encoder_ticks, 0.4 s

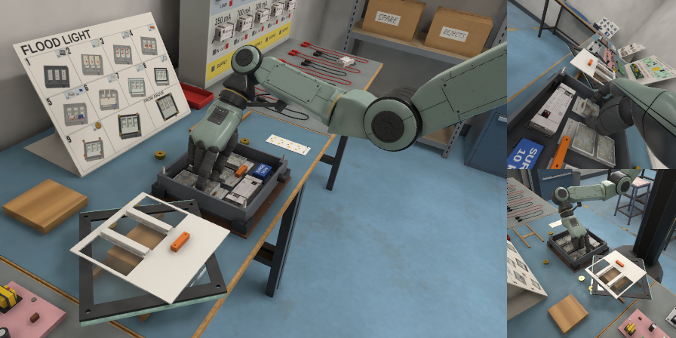R joints 3 36 58 41 -98 -92, 660 107 38, -1 7 -100, -7 99 7, 7, tips 22 57 145, 28 114 150, 7 53 89, -14 48 80. Torso joints 631. Base. Camera 219 690 576, 42 -71 -57, -81 -58 13
2081,2455,2711,2518,936,999,7,22,57,145,28,114,150,7,53,89,-14,48,80,631,0,0,2048

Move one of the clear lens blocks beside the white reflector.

2080,2455,2754,2524,902,1028,0,24,73,138,28,103,151,7,53,89,-13,49,80,631,0,0,2048
